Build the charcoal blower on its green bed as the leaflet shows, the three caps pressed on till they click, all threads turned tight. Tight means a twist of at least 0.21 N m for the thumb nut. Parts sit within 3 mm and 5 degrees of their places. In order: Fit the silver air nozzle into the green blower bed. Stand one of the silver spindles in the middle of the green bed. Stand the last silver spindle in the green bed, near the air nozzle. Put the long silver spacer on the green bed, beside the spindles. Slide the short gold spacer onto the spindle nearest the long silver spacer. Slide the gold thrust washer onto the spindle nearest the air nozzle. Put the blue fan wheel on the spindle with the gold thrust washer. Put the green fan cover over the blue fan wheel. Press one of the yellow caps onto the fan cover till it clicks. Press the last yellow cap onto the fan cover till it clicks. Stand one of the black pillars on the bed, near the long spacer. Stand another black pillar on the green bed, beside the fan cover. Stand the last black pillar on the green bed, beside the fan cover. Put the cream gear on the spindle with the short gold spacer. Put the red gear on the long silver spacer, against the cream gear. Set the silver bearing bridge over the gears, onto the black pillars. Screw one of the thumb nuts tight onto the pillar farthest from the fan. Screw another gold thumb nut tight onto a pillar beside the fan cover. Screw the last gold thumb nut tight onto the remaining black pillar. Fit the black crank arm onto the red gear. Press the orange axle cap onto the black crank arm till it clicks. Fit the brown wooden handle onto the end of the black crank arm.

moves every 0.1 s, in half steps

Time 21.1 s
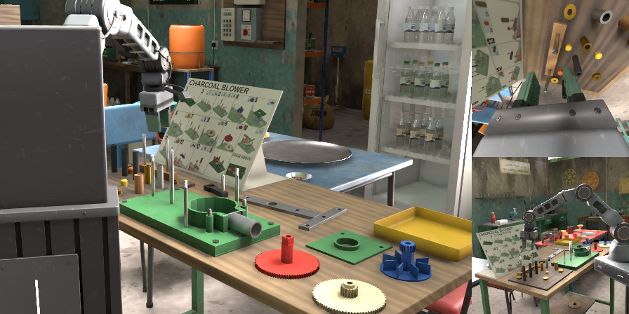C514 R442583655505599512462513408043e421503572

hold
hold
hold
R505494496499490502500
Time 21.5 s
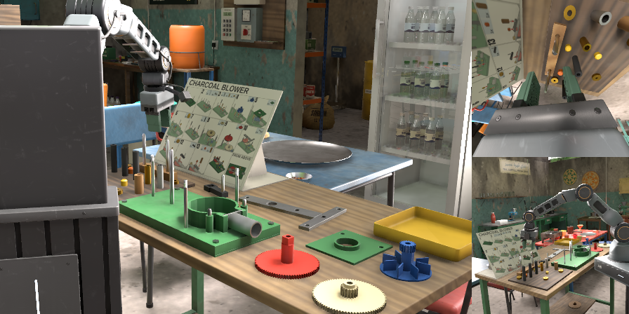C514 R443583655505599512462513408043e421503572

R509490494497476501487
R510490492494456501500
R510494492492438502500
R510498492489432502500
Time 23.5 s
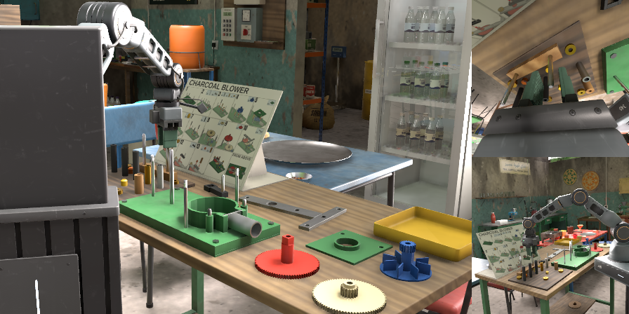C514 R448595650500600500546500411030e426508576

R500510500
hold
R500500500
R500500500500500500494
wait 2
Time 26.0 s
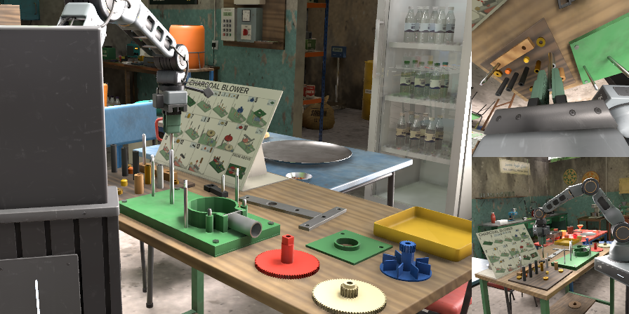C514 R455580629500600500547500411009e425495560

R530490399
R530492399
R530492399
R531492398
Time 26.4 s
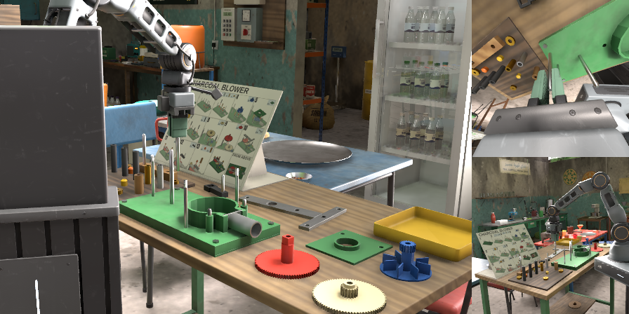C514 R462578607500600500546500411009e423487545

R531492398
R530494399
R530498399
R530504399
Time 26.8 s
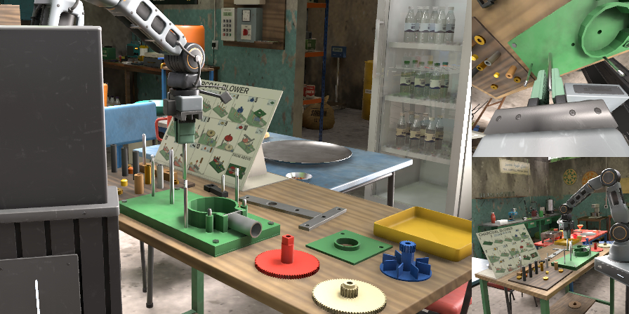C514 R469577584500600500547500411009e419483532

R527520407
R523534424
R516538455
R507534483
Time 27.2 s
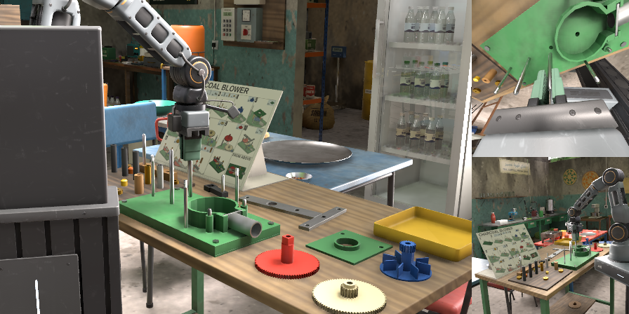C514 R473584570500600500546500411009e419483528

R501520498
R500506500
R500502500
hold
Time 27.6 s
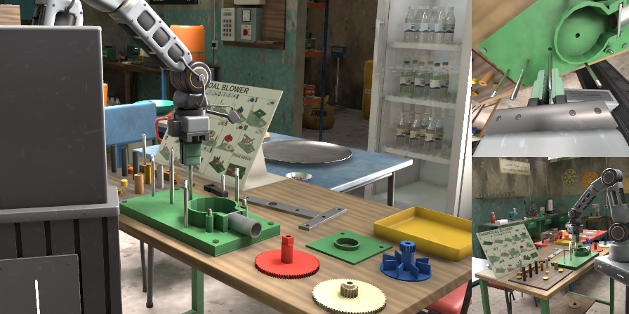C514 R473586570500600500547500411009e420483529

hold
hold
R502504501
R502510501
R502518501
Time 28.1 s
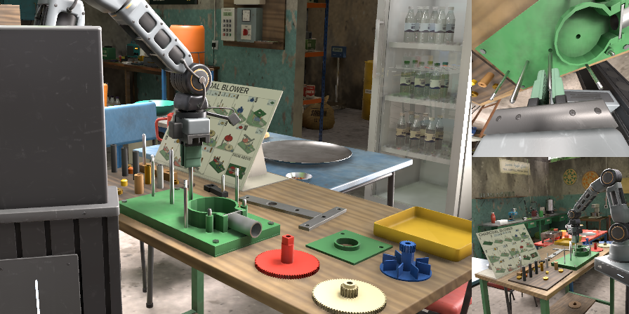C514 R474588571500600500547500411009e421483530

R500524500501500498500
R500524500
R500518500
R500518500
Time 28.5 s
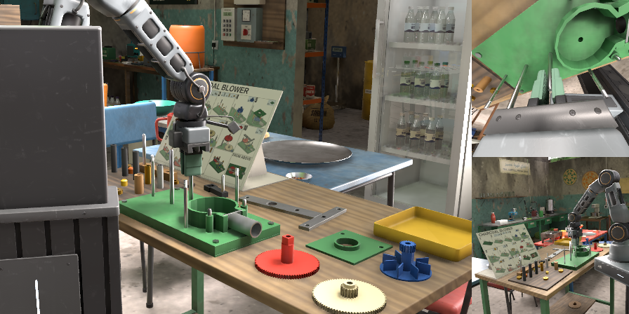C514 R474593571501600500547500412009e424484532

R500520500
R502520501
R500516500
R500510500
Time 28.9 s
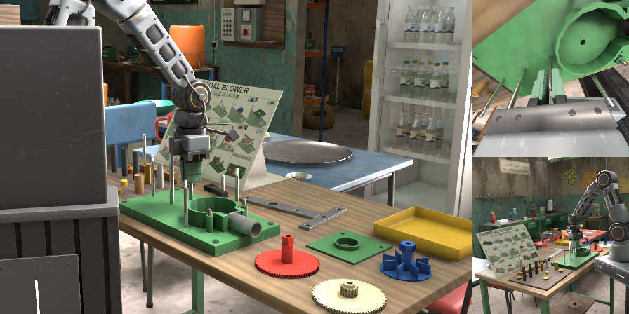C514 R474597571501600500547500412009e427485534

hold
hold
R500500500500500500509
hold
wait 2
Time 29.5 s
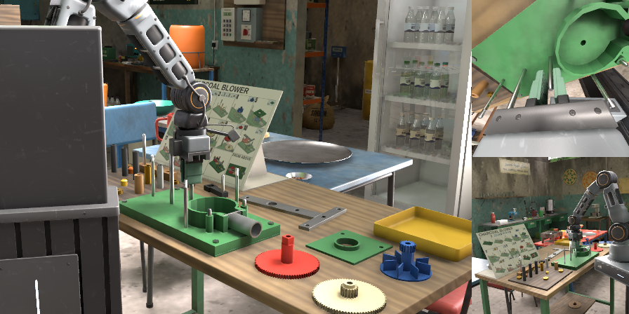C514 R474597571501600500547500412018e427485534

hold
hold
hold
hold
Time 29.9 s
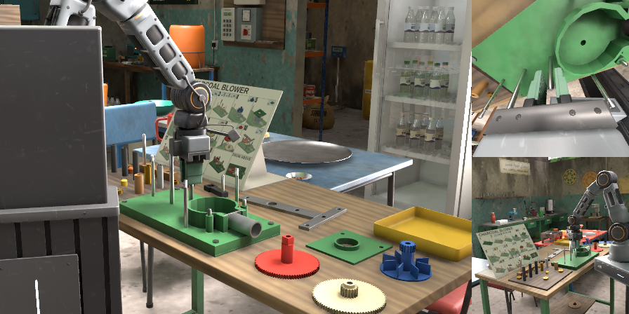C514 R474597571501600500547500412018e427485534

R500480500
R499456502500500500512
R495432511
R487418525
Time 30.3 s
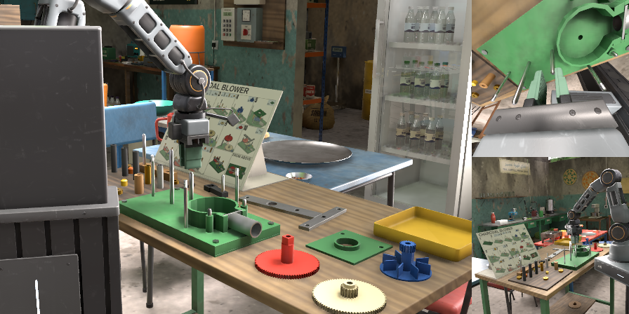C514 R473585573501600500546500411019e422484531

R478428550
R466448574
R461470589
R459486595
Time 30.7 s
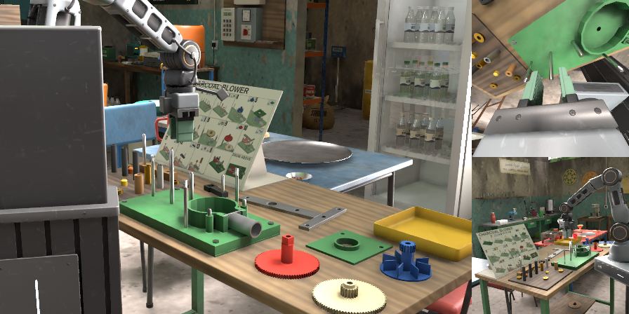C514 R465575589501600500546499411030e418483531

R458496597
R457502599
R457504599
R458504597
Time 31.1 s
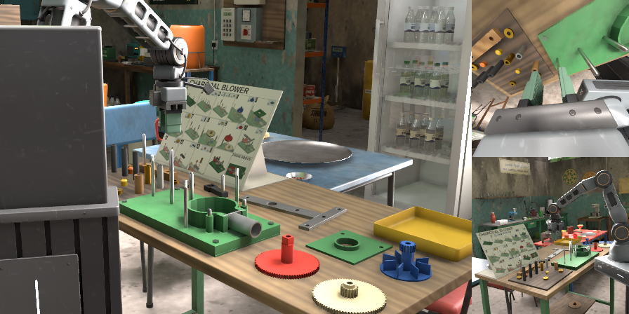C514 R455575611501600500546499411030e420486542

R458504597
R457504599
R457506599
R457506599
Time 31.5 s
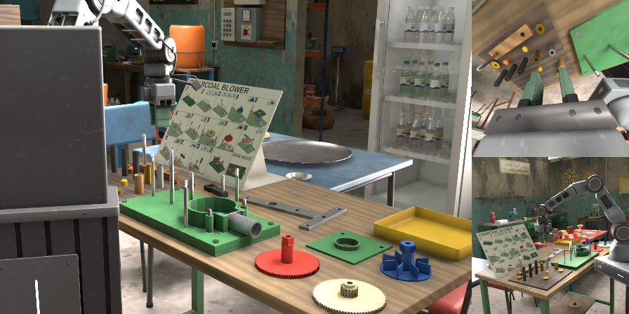C514 R446576632501600500546499411030e421492556

R457504599
R457504599
R457506599
R458510597
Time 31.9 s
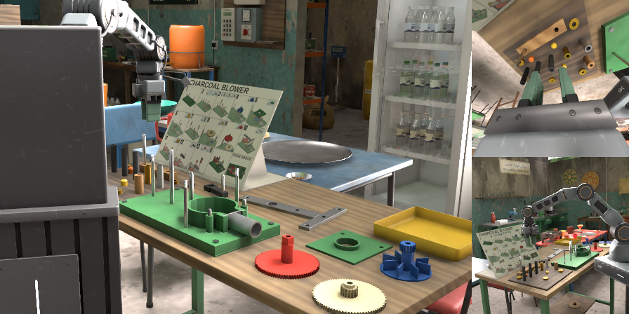C514 R436576654501600500546500411030e420502571

R458516593
R462522583
R477528555
R490530525
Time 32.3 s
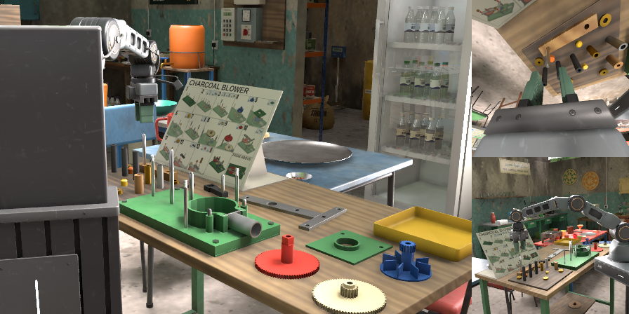C514 R429581668500600500546500411030e417517585

R498520506
hold
R500502500
hold
hold
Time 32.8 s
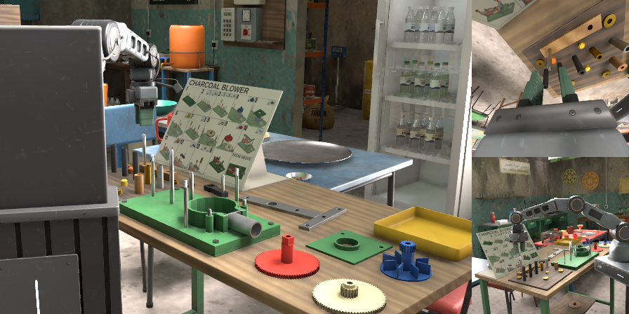C514 R429583669500600500546500411030e417518586

R499518502
R498538503499500502500
R498550503
R499550502
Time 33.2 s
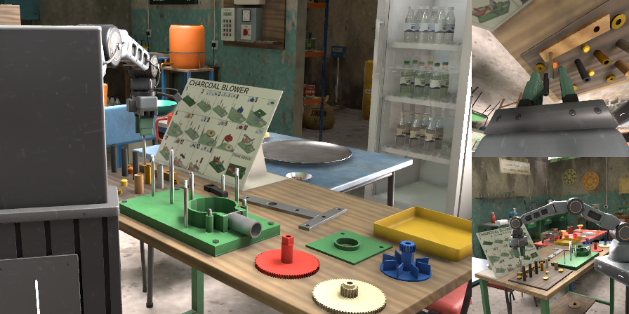C514 R429591669500600500546500411030e418521587

R500540500
R500524500
R500510500
hold
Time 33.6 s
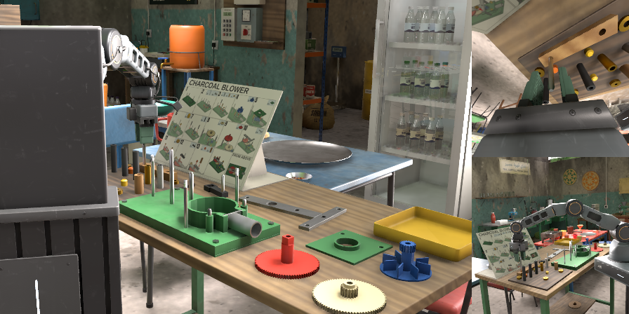C514 R429596669500600500546500411030e418523588

R500500500
R500500500500500500494
hold
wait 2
R500500500500500500494
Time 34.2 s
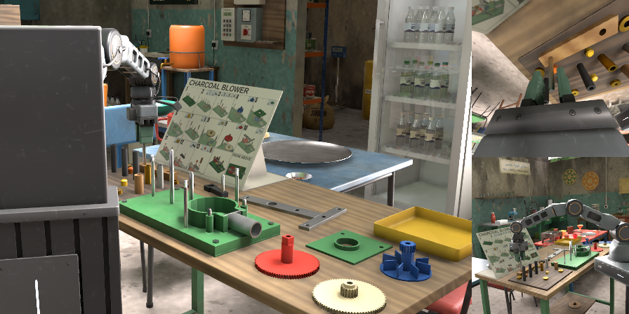C514 R429596669500600500546500411024e418523588

R500500500500500500494
R500500500500500500494
R500498500500500500494
R500498500500500500494
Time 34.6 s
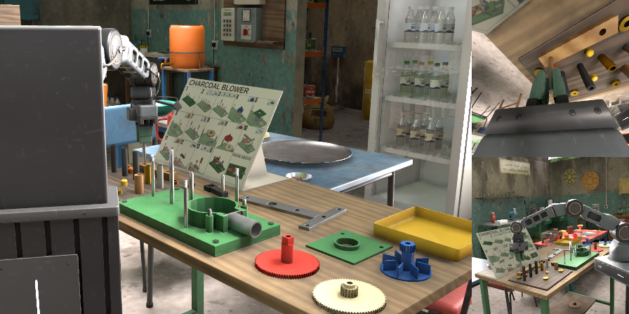C514 R428596669500600500546500411012e418523588

R500500500500500500496
R500500500500500500497
hold
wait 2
R500482500
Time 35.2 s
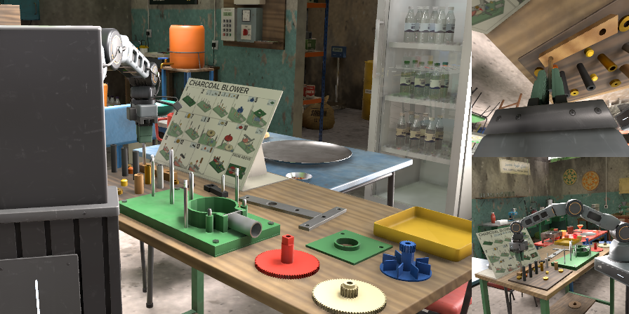C514 R429596669500600500546500411009e418523588

R502462497
R506446485
R513442470
R530450443
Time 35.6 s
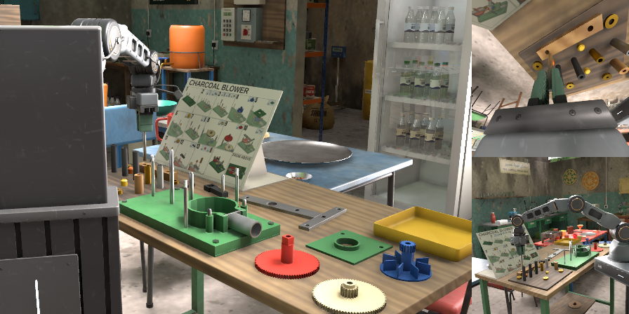C514 R430586666500600500547500411009e418516584

R543462420
R546472408
R547480406
R548484405
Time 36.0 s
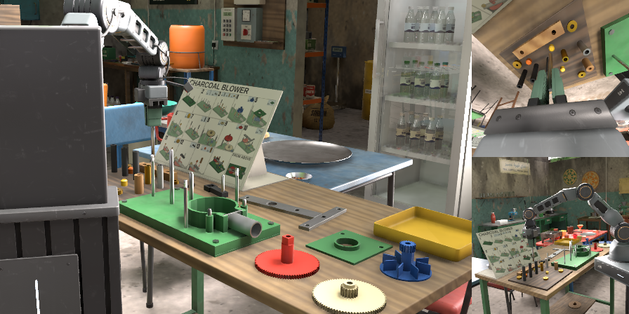C514 R440579647500600500547500411009e421500569

R548486405
R548486405
R548488405
R548488405
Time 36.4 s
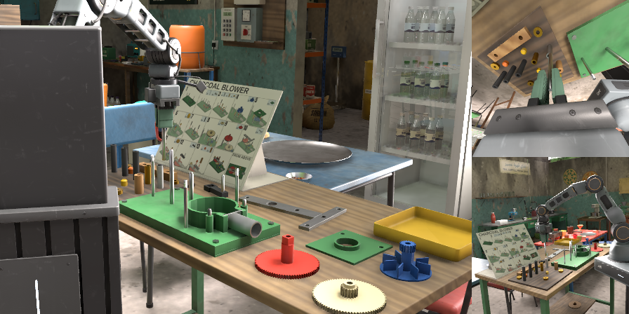C514 R451576626500600500546500411009e422491554

R548486405
R549486407
R550486406
R548488405
